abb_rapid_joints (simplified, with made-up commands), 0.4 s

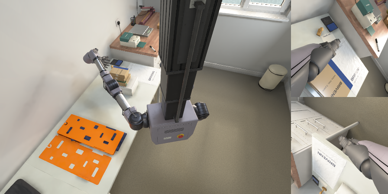R joints 16 -7 135 21 -94 142, 544 -159 170, 74 66 13, 29 -14 -95, 29, tips 55 104 74, 30 143 97, 5 153 102, -20 145 98, -44 122 85. L joints 93 24 30 50 -106 51, 684 360 351, -8 -93 -35, -78 -16 61, 29, tips 55 -104 74, 30 -143 97, 5 -153 102, -20 -145 98, -44 -122 85. Torso joints 435. Base. Camera -548 219 1259, 64 -7 -76, -16 -99 -4
T_ROB_R: MoveAbsJ [15.6,-6.7,135.1,21.2,-94.0,142.2], v10, fine, tool0;
T_ROB_R: g_MoveTo 29.4;
T_ROB_R: Set_thumb [55.3,103.7,74.1];
T_ROB_R: Set_index [30.3,143.0,96.9];
T_ROB_R: Set_middle [5.0,153.2,101.7];
T_ROB_R: Set_ring [-20.1,144.6,97.7];
T_ROB_R: Set_little [-44.2,121.8,85.4];
T_ROB_L: MoveAbsJ [93.2,24.5,29.9,50.3,-106.0,50.9], v10, fine, tool0;
T_ROB_L: g_MoveTo 29.3;
T_ROB_L: Set_thumb [55.3,-103.9,74.3];
T_ROB_L: Set_index [30.3,-143.0,97.4];
T_ROB_L: Set_middle [5.0,-153.3,102.1];
T_ROB_L: Set_ring [-20.1,-144.6,97.6];
T_ROB_L: Set_little [-44.4,-122.5,85.2];
Set_torso [434.6];
Set_base [0.0,0.0,0.0];

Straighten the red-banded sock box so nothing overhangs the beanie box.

T_ROB_R: MoveAbsJ [15.7,-6.7,135.1,21.3,-94.0,142.2], v10, fine, tool0;
T_ROB_R: g_MoveTo 29.5;
T_ROB_R: Set_index [30.4,142.9,97.4];
T_ROB_R: Set_middle [5.0,153.1,101.8];
T_ROB_R: Set_ring [-20.0,144.8,98.0];
T_ROB_R: Set_little [-44.1,122.3,84.9];
T_ROB_L: MoveAbsJ [93.8,24.3,29.1,49.8,-105.7,50.7], v10, fine, tool0;
T_ROB_L: g_MoveTo 29.2;
T_ROB_L: Set_thumb [55.5,-103.9,74.3];
T_ROB_L: Set_index [30.2,-142.2,97.9];
T_ROB_L: Set_middle [5.0,-153.2,102.3];
T_ROB_L: Set_ring [-20.1,-144.4,97.6];
T_ROB_L: Set_little [-44.2,-122.6,85.2];
Set_base [0.0,-0.1,0.0];
